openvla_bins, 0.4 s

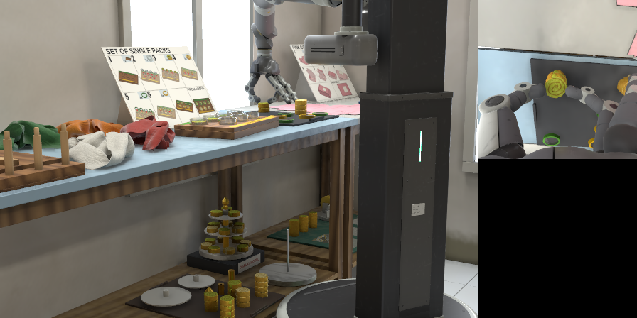R 100 -221 2632, 1 99 17, 83 9 -55, 33, tips 0 -32 159, 30 125 157, 0 24 161, -30 124 157. Base. Camera 277, -1 -99 -17

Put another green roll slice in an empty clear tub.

128 126 128 128 128 128 28 128 128 127 128 121 134 128 125 127 128 121 134 128 128 128
